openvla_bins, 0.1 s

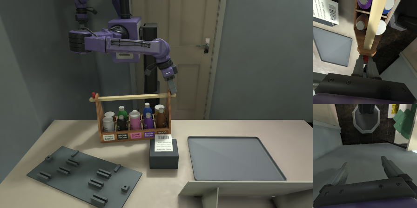R -492 -496 1346, 1 87 48, 11 48 -87, 94. L 81 -71 945, 32 82 48, -11 -47 87, 14. Base. Camera 640, -1 -87 -49

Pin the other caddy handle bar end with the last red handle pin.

128 128 128 128 128 128 255 128 128 128 128 128 127 88 128 128 128
